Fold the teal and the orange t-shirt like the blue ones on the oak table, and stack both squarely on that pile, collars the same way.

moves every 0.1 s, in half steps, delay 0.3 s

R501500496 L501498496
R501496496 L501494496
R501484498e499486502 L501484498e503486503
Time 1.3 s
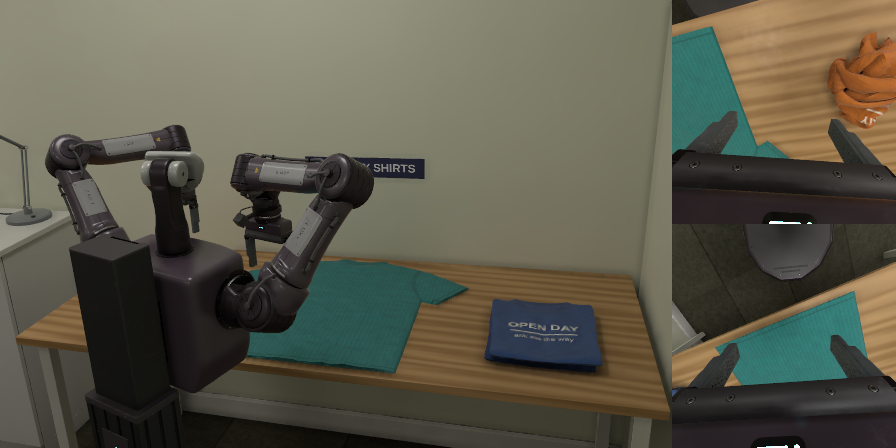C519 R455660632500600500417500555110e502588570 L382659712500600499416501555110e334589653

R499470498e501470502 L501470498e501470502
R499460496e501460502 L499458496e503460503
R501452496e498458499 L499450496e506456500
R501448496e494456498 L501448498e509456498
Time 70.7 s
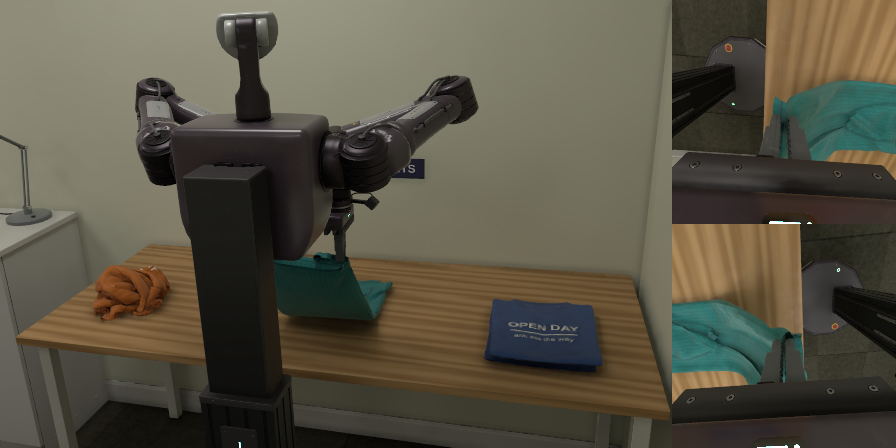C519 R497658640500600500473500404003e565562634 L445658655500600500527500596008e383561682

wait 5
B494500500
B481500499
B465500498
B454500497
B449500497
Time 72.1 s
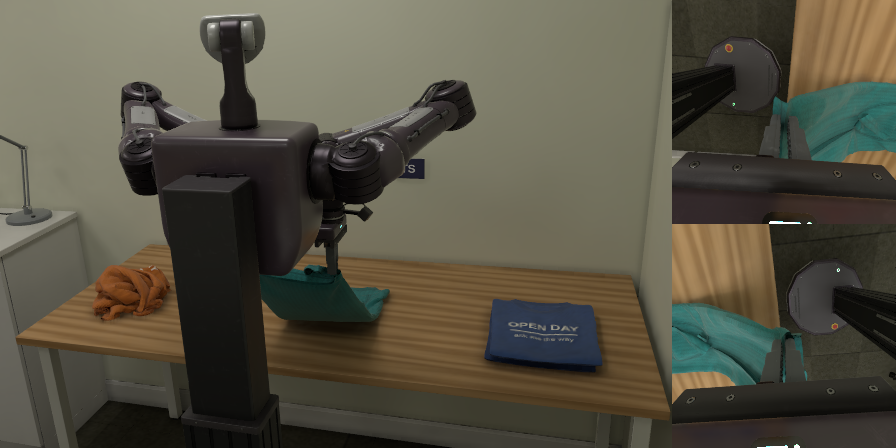C519 R492658617500600501473501404003e560561614 L439658632500600500528500596008e379561664

hold
hold
R501500498
hold
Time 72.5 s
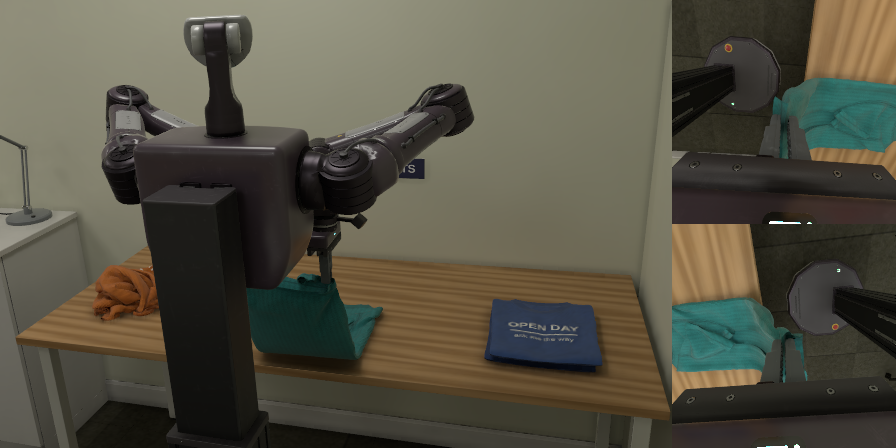C519 R489658608500600501472501404003e557562602 L437658623500600500528500596008e376561652

hold
hold
hold
hold
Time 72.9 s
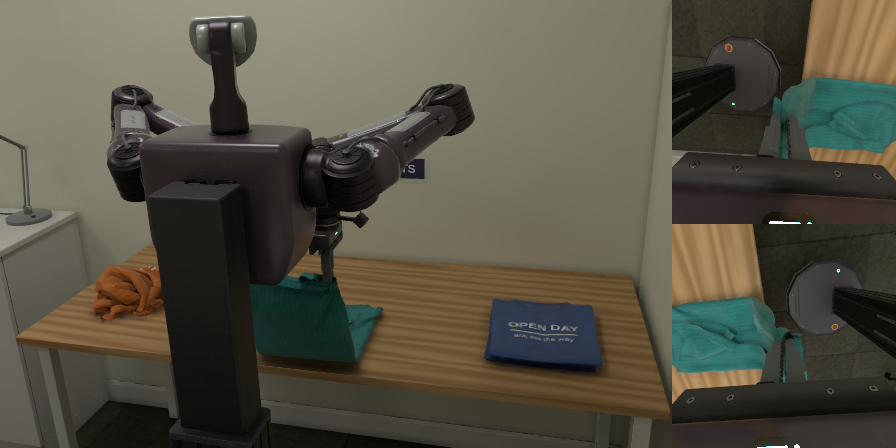C519 R490659610500600500472500404003e557562603 L437659625500600500528501596008e376561653

hold
hold
hold
hold
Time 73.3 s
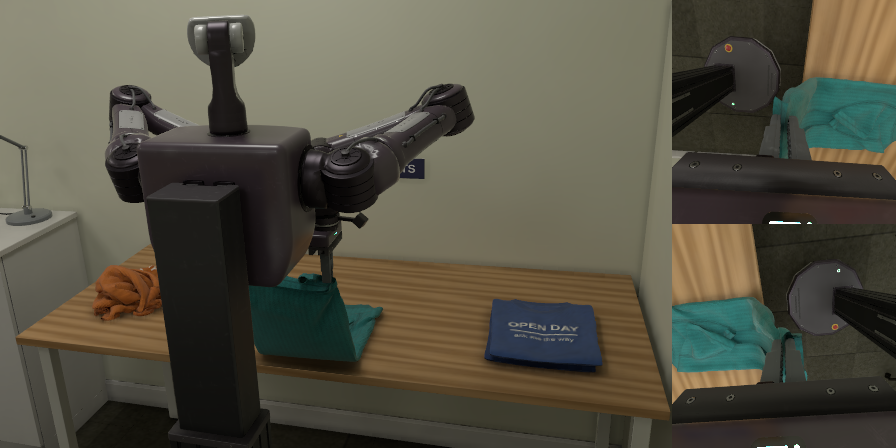C519 R490659610500600500472500404003e557562602 L437659625500600500528500596008e376561653

hold
hold
hold
B505500500
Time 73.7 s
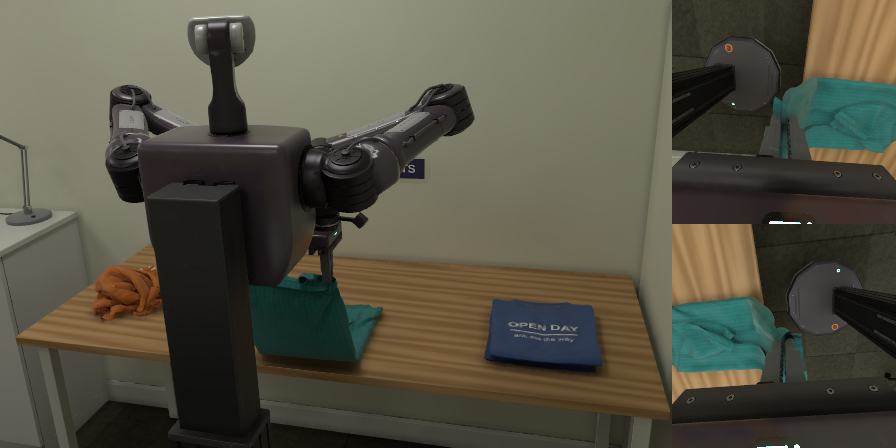C519 R490658609500600500472500404003e557562602 L437658625500600500528500596008e376561653

B514499500
B525498500
B534498501
B540498501
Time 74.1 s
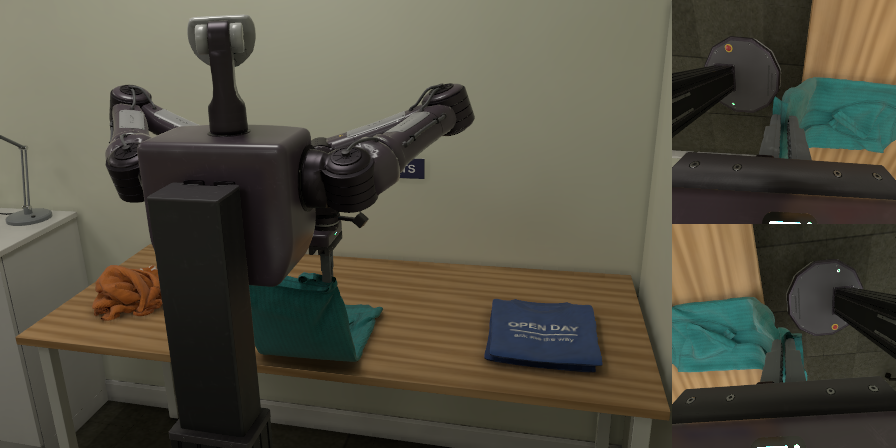C519 R490658610500600501472501404003e557562603 L438658625500600500528500596008e376561654

B543497501
B542497500
B538498500
B532498500
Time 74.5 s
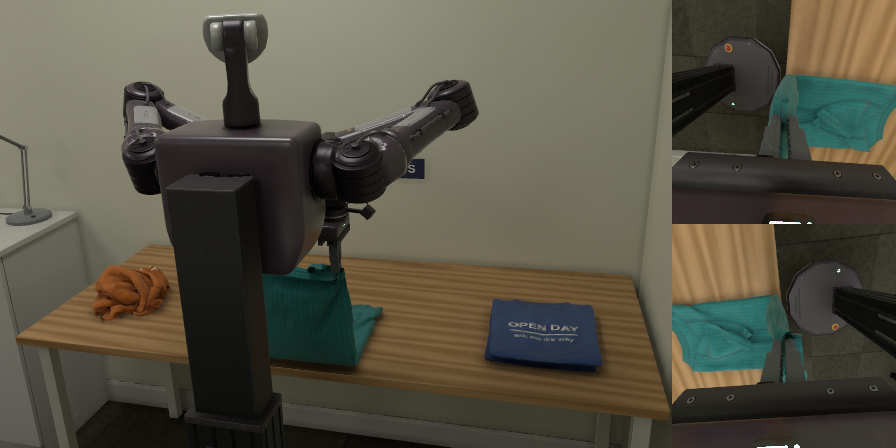C519 R495659626500600500472500404003e562562616 L443659641500600499528501596008e381561666

B524498501
B514499501
hold
hold
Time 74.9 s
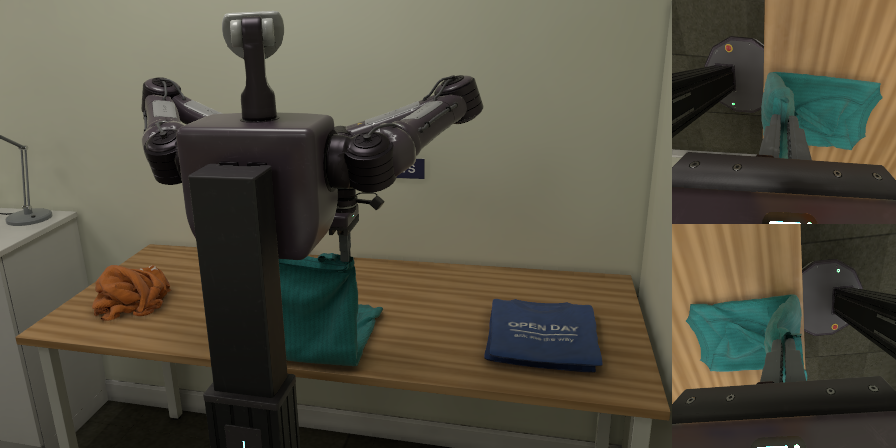C519 R501659641500600500473500404003e567561633 L448659656500600499528501596008e387561683

hold
hold
hold
hold
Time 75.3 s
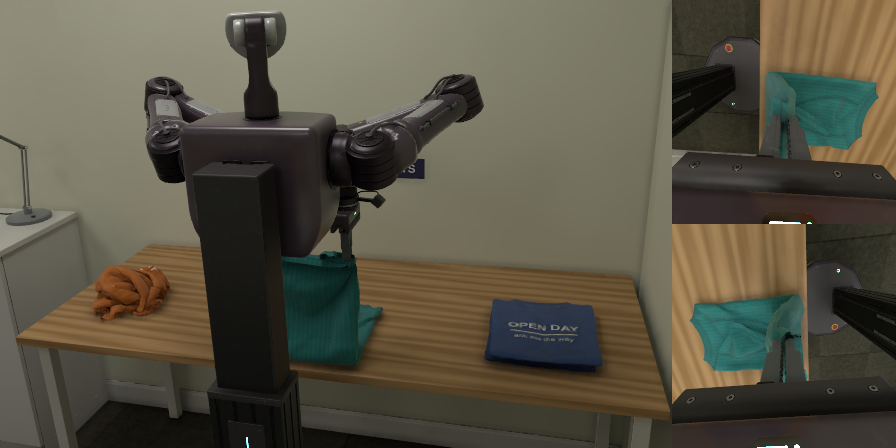C519 R501658642500600500473500404003e568561636 L449658658500600500527500596008e388561686

hold
hold
hold
hold
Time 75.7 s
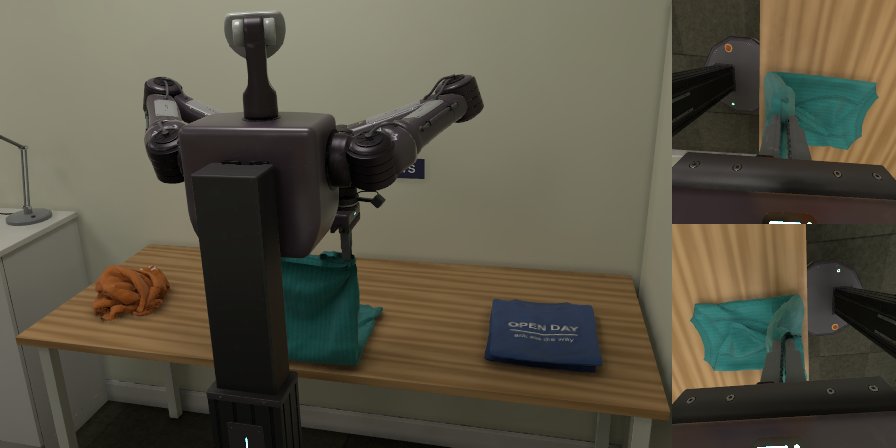C519 R501659643500600500473500404003e568562636 L449659658500600499527501596008e387561686

hold
R500500500
hold
hold
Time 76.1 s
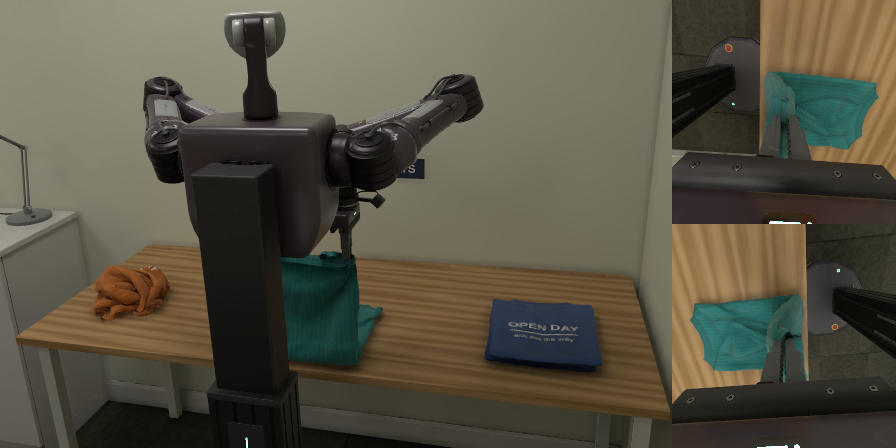C519 R501658643500600500473500404003e568562636 L449658658500600500527500596008e388561686

hold
hold
hold
hold
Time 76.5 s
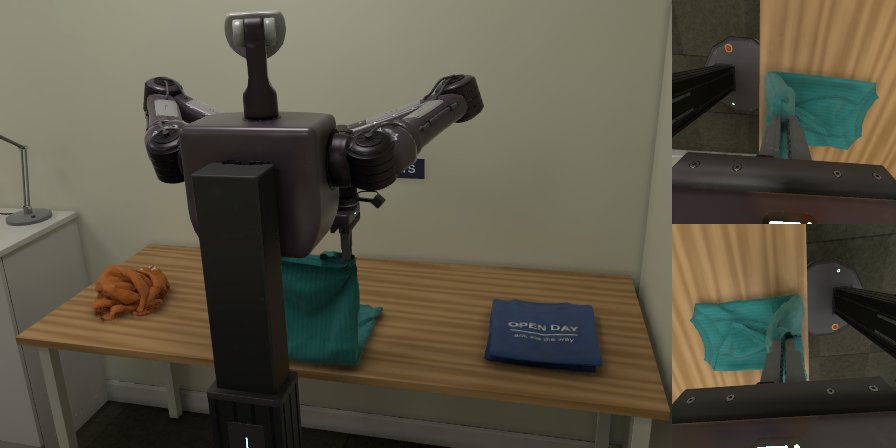C519 R501659643500600500473500404003e568562636 L449659658500600500527500596008e388561686

hold
R504502509 L503502511
R507504520498500499500 L506506522500498500500
R507506527 L507508527
R509510529 L509508529498500499500
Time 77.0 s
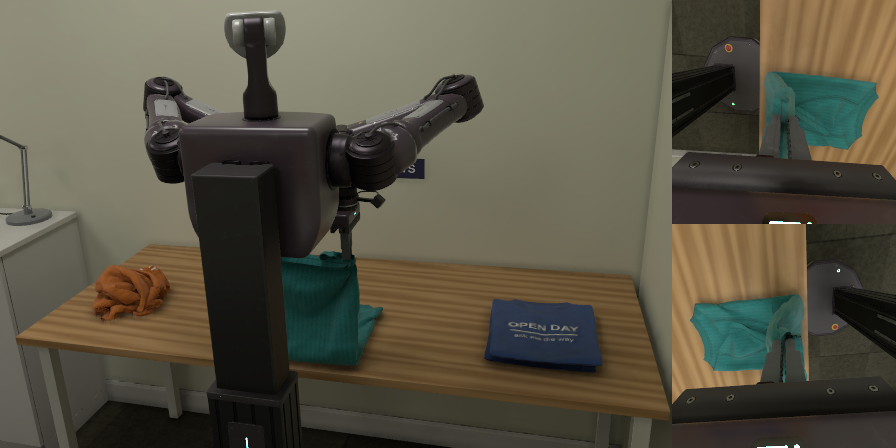C519 R501659643500600500473500404003e568562636 L449659658500600500527500596008e388561686

R510512532498500501500 L510510532
R512512534 L510512534498500501500
R511514536 L511514536
R511516538498500499500 L513516537498500499500
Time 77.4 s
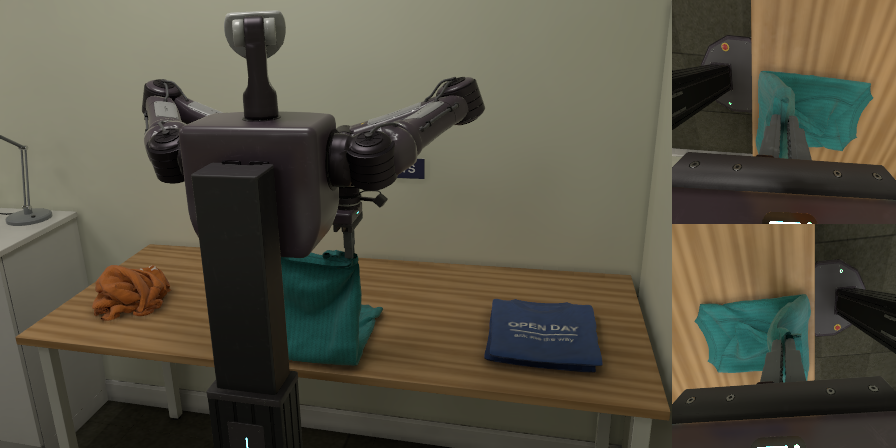C519 R503661650500600499473499404003e569563636 L451661665500600499527501596008e387563686

R511518538 L512518539498500499500
R512520540498500501500e493506511 L510522540498500501500e517506505
R512524540498500501500 L512524540498500501500
R512526540498500501500 L514524541498500501500
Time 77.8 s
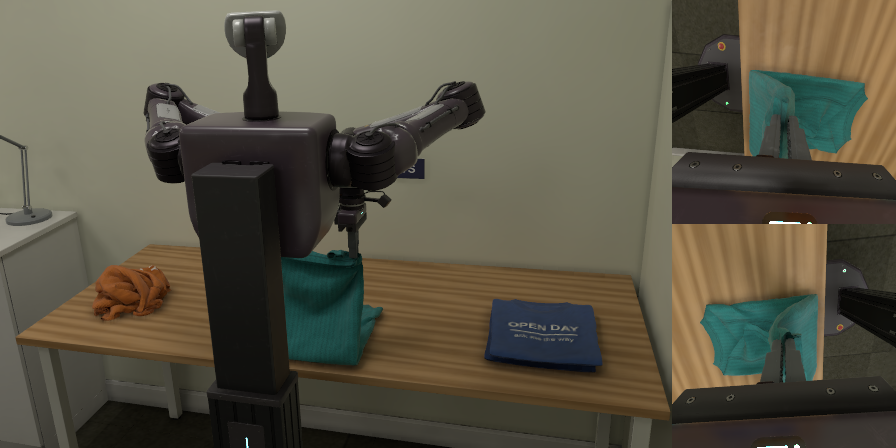C519 R506664658499600496473496404003e569565637 L453664674499600496527504596008e387565687

R512528540498500501500 L512526539498500501500
R514528541498500501500 L512528540498500499500
R512530540498500501500 L512532540498500499500
R510532540498500499500 L512534539498500501500
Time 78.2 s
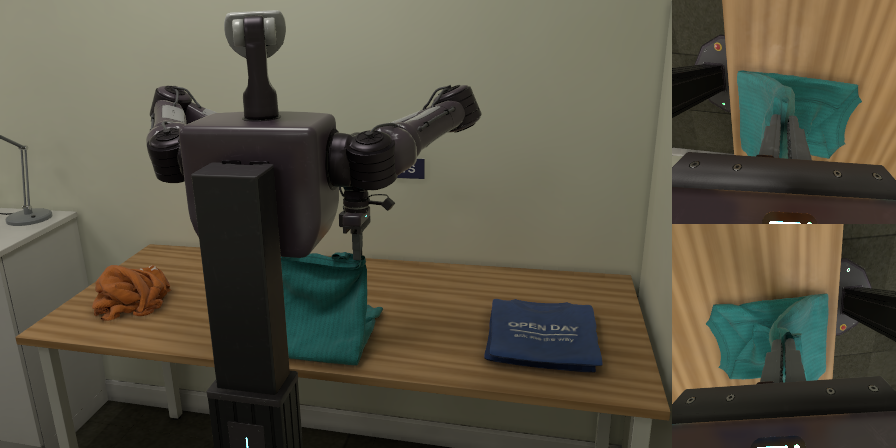C519 R509671669498600494473493404003e567569640 L457671684498600494527507596008e392568689

R511536538496500499500 L511536538496500501500
R512538539 L511536538496500501500
R511538538498500501500 L511536536
R511538536498500501500e471520523 L512538534498500501500
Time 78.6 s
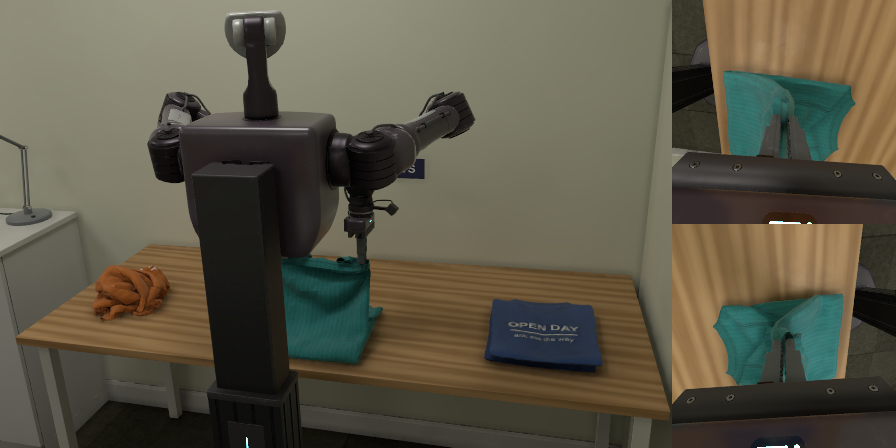C519 R511678678498600491473491404003e565572643 L459678693497600491527509596008e396572690

R512540532498500501500 L512540534e540520505
R510540532498500501500 L510542532498500499500
R508542531498500501500 L509542529496500501500
R507544529498500501500 L509542529
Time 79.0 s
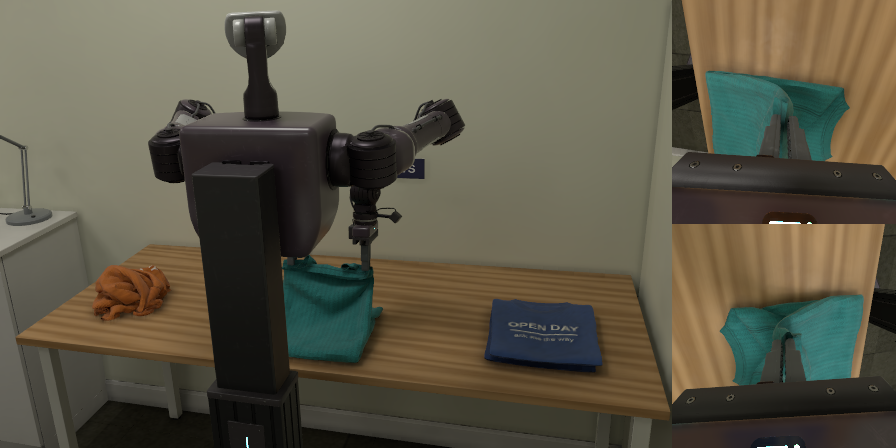C519 R514687687497599488473488404003e560577648 L462687701496599488527512596008e402577692

R509542527498500499500 L507542529498500499500
R508542525498500499500 L508542525498500501500
R506542522498500501500 L508542523498500501500
R507542520498500501500 L507542520
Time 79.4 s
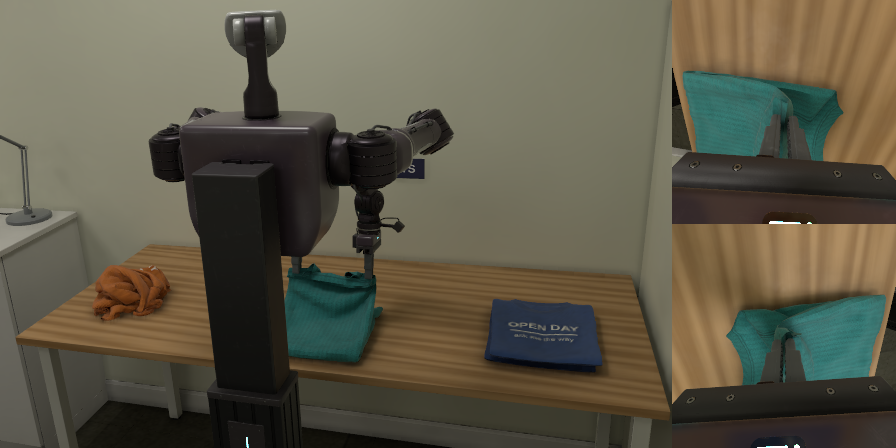C519 R516697694496599486473485405003e554583652 L464696709496599486527515595008e410583692

R506540518498500499500e462550511 L506542518498500499500e536550489
R504540516498500499500 L504540516498500501500e541554486
R505540512498500501500 L503538513498500501500e540550482
R505536512498500501500 L503536511e541550480
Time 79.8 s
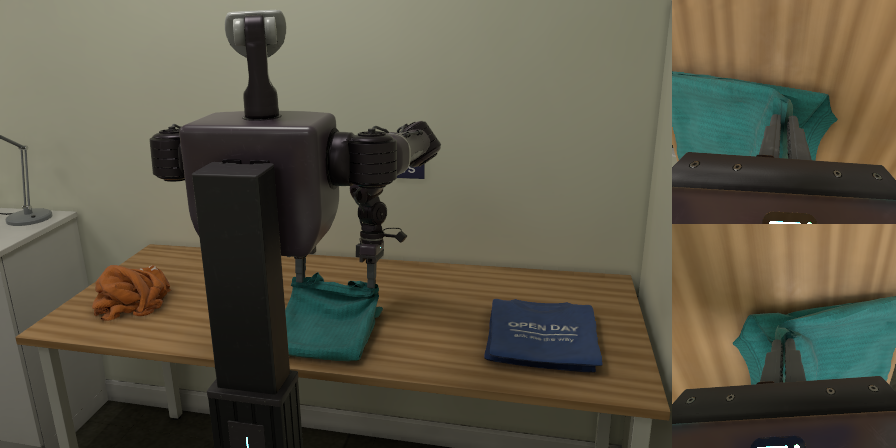C519 R518706699495599484474483405003e546591655 L466706714495599484527517595008e418591691

R504534509498500499500e449550503 L502534509498500499500
R502532507498500499500e446550500 L502532507
R503530503 L503528505499500502500
R501522502 L501524502499500502500
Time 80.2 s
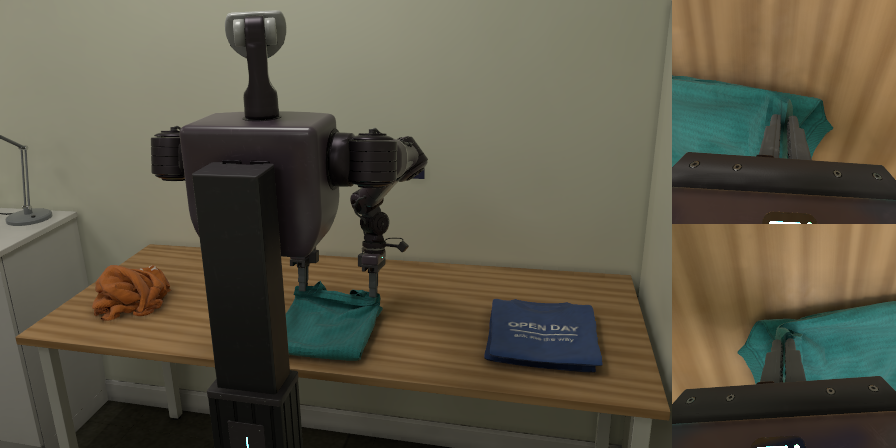C519 R519715703495598481474481405003e539600656 L467715718495598482527519594008e425601688

R501512498 L500512500
R501502498500500500500
hold
hold
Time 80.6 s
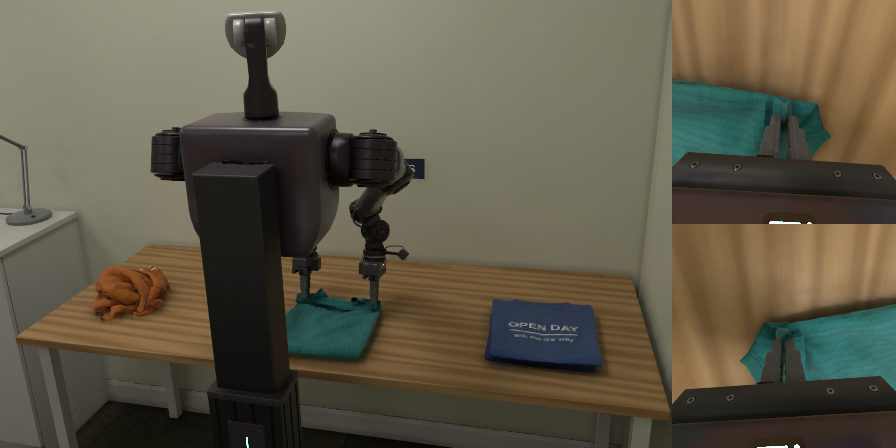C519 R519722705495598480474480406003e529609656 L468722720494598480527521594008e435610681

hold
hold
R502496492 L496496493
R503494490 L494494490
hold
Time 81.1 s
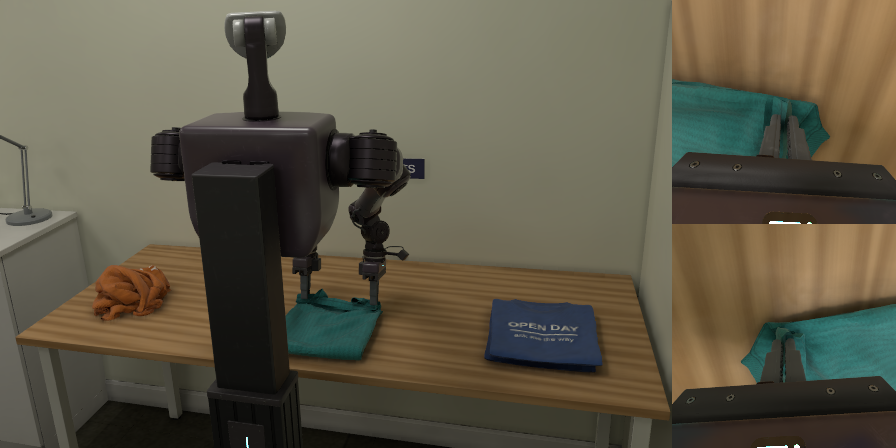C519 R519722705495598480474479406003e528610656 L468722720494598480527520594008e435610681

hold
hold
hold
hold
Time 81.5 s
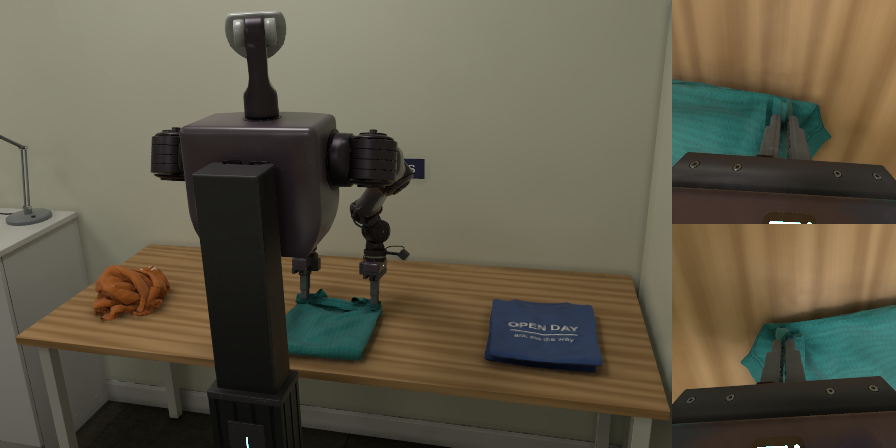C519 R520722705494598480474480406003e530609656 L467721719494598481526520594008e434609682

hold
hold
R500496494
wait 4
R495506495504500499500 L493506496504500499500
R491514495511500497512 L493512496509500496507
R492510498511500497500 L494510498511500497500
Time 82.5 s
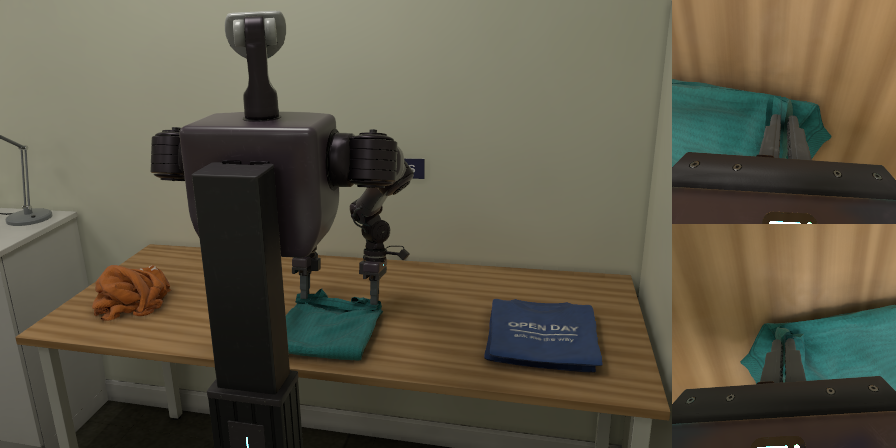C519 R520721704495598480474480406003e530609656 L467722719494598481526520594008e434609682

R497502503509500496533 L499502504511500497528
R502500509509500498500 L502500509509500496500
R505500514509500498500 L503498513509498498500
R505498514509500498500 L503498511509498498500
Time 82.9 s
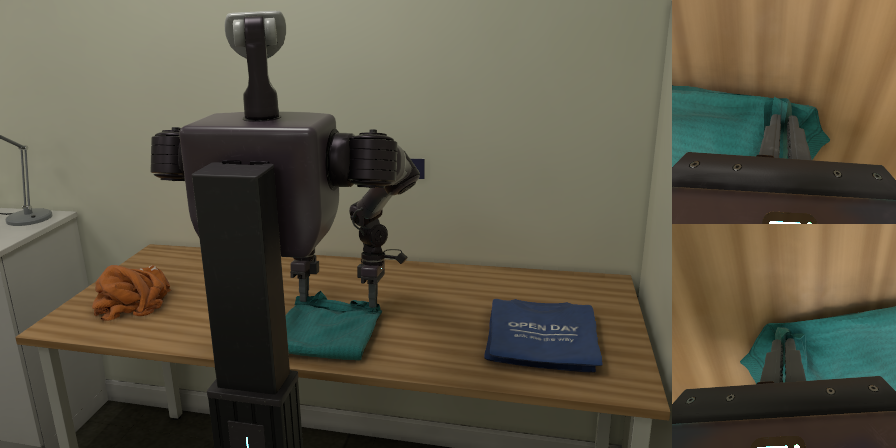C519 R518724705497599487474486405003e534608655 L467724720496599487527514595009e429609684

R504496509511500497500 L504496509509500496500
R505494512511500497500 L503494513511500497500
R506492518513500497500 L506492518512500495500
R507486520513500497500 L504488522514500495500
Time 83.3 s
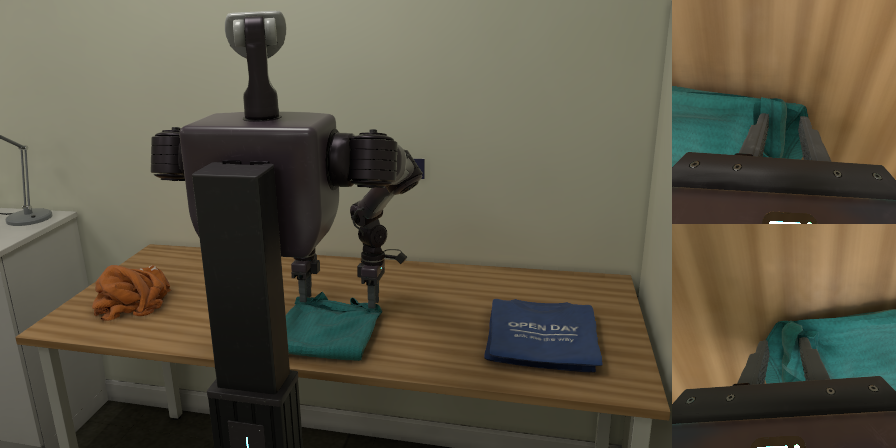C519 R519724708498600493473493404036e535608655 L467724723498600494526507596036e426608685

R506482522513500497500 L506482524513500497500
R507476520511500497500 L505474520511500497500
R506468518509500496500 L504468518509500498500
R502456509 L502456509
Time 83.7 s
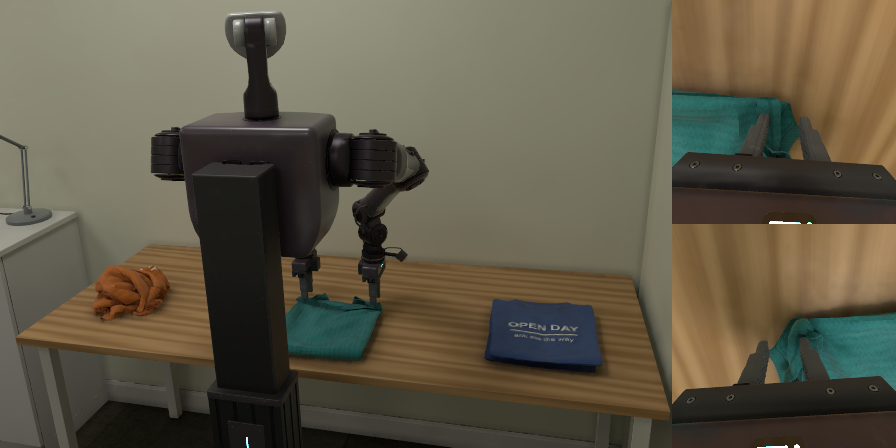C519 R520722713501600503473503404036e539606654 L469722728501600503527497596036e423606687

R501446498 L499444498
R496432482 L494432484
R492424469496500501500 L492424469498500499500
R487420455493500502500 L487420455494500500500
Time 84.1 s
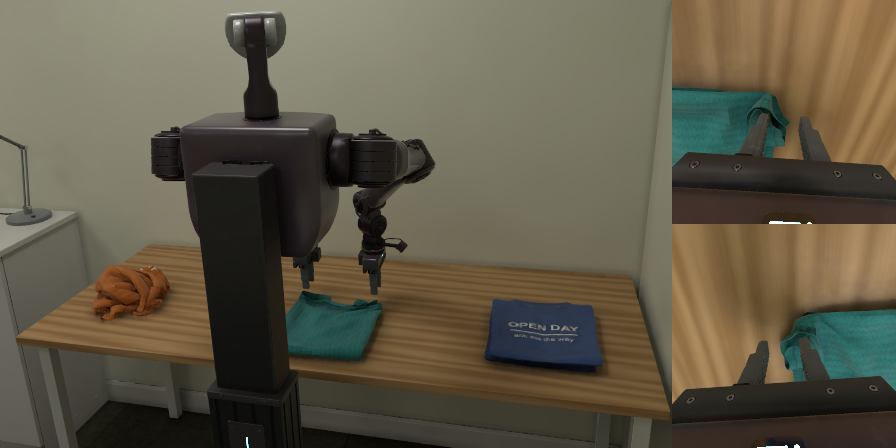C519 R521713716502600508473509404036e545599654 L470712731502600508526492596036e418599690

R483422446491500502500e532450488 L483422446491500502500e467448506
R484430438491500502500e528454489 L483430440491500504500
R484442438491500504500 L484444438491502504500
R490468460493500502500 L490468460
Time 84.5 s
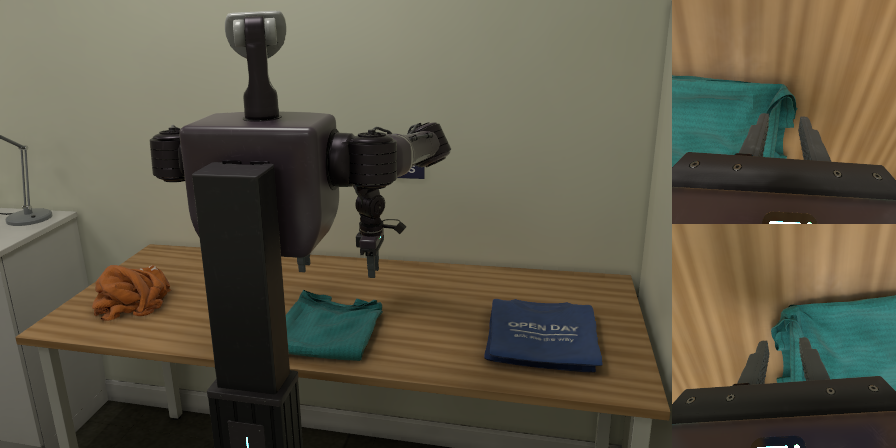C519 R519698709502600506473506404036e552591652 L468698724502600506526494596036e410591692

L495490486
hold
hold
hold
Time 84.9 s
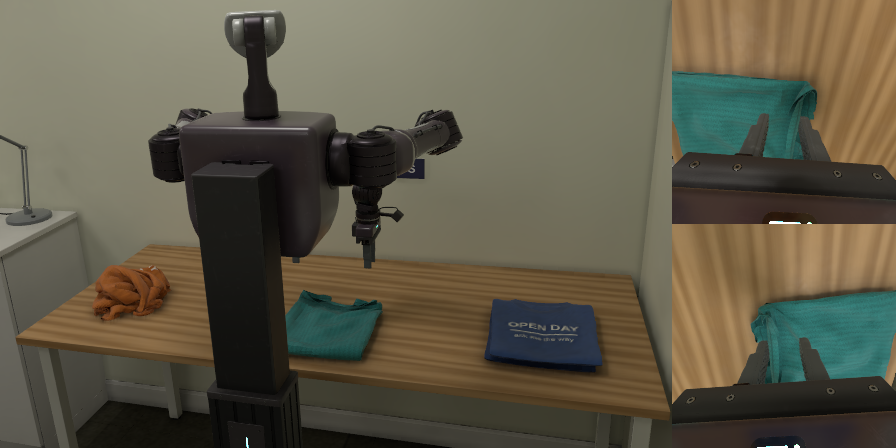C519 R517688699500600501473501404036e559583649 L465688714500600501527499596036e403583692

hold
hold
R499498498 L501498498
R498500499 L502500499
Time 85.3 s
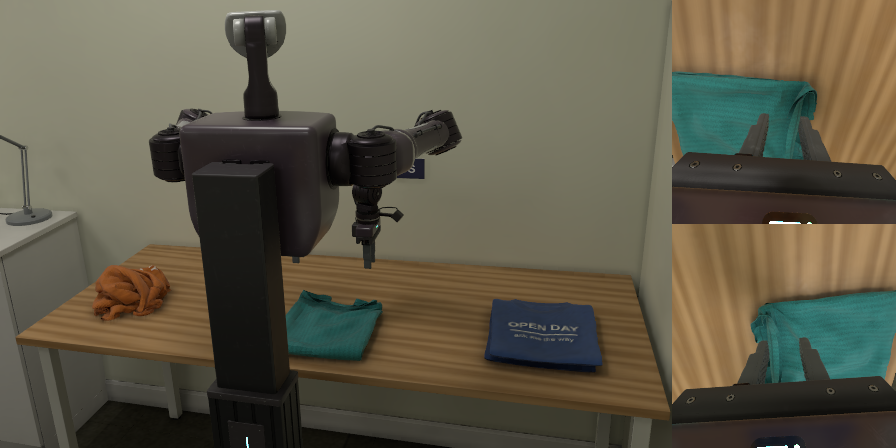C519 R517688700500600500473500404036e558583649 L465688714500600501527499596036e403583692

hold
hold
L499498498
B499499502
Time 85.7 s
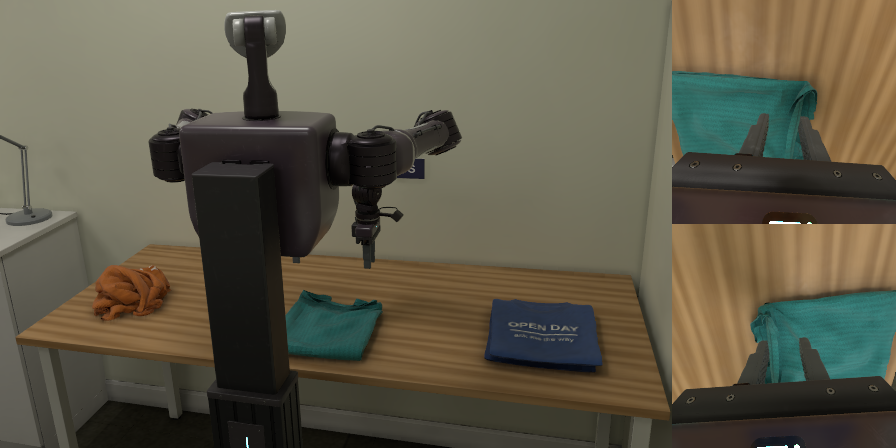C519 R517688700500600500473500404036e558583649 L465688714500600501527499596036e404583692

B498496507
B497491515
B495487524
B493482532
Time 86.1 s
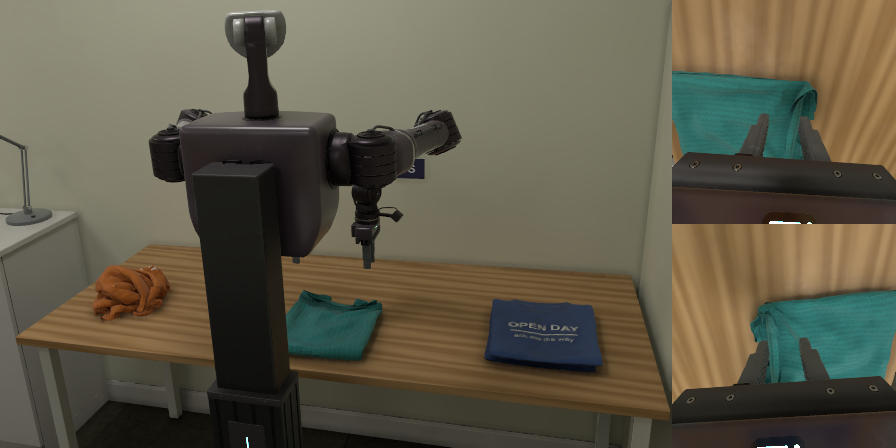C519 R516688700500600500474500403036e558583649 L465688714500600501527499596036e403583692

B491478540
B490474547
B488471553
B487467558
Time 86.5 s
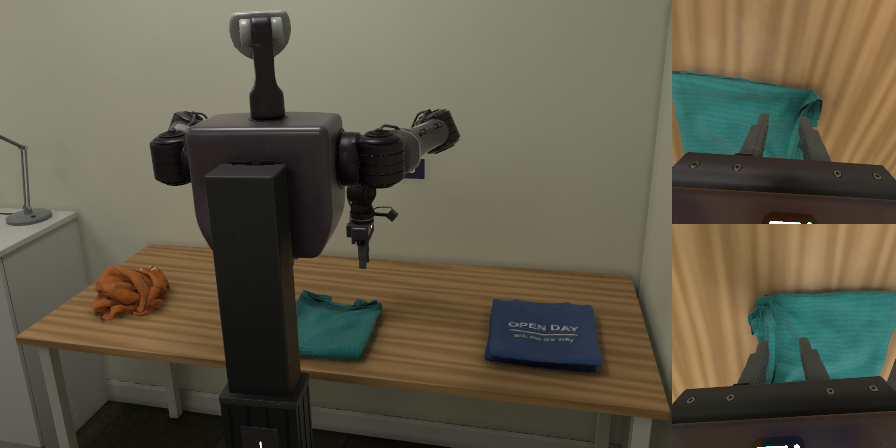C519 R512688700500600500482500402036e558583652 L460688710500600501519499598036e401583684

B487464564
B487461569
B486459573
B485458576
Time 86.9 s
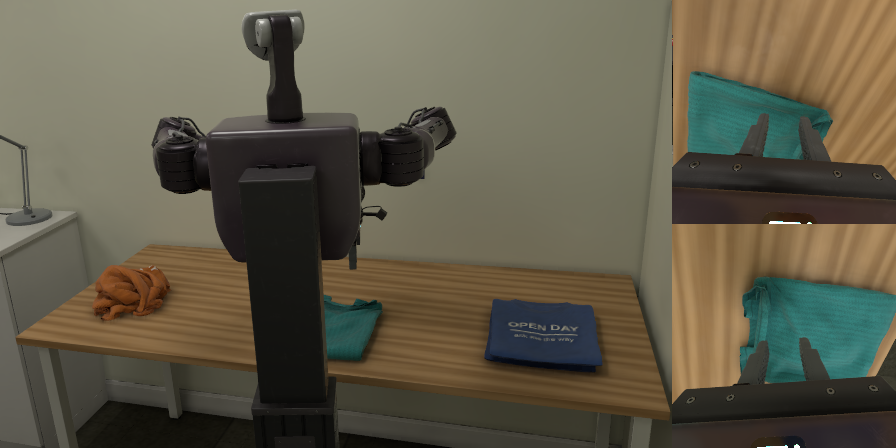C519 R504688699500600500499500400036e558583660 L451688700500600501502499600036e397583666

B484456578
B484455580
B484455581
B484455581
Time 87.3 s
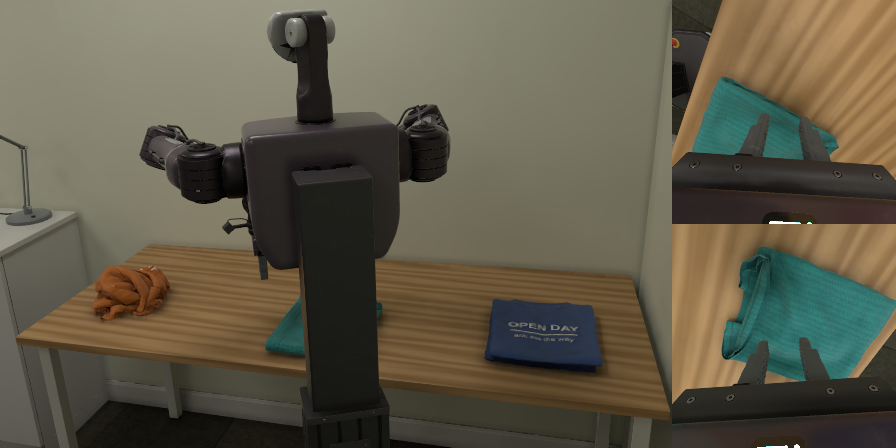C519 R492688696500600500525500403036e553583673 L440688683500600501476499597036e397583633

B484455580
B485456578
B485458575
B486460571
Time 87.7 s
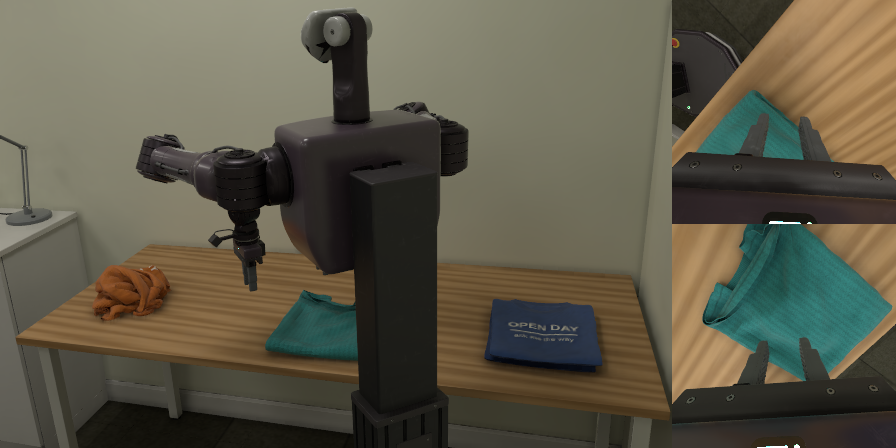C519 R481688689500600500548500412036e546583682 L434688664500600501453499588036e405583605

B486462568
B487465563
B488468557
B490472551
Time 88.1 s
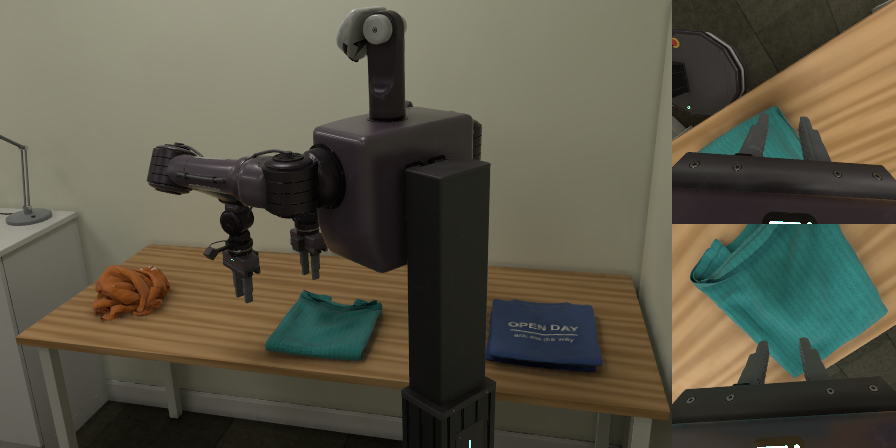C519 R474688683500600500564500424036e540583688 L433688649500600501436499577036e415583588

R501498498 B491476544
B492479537
B493483530
B495488522
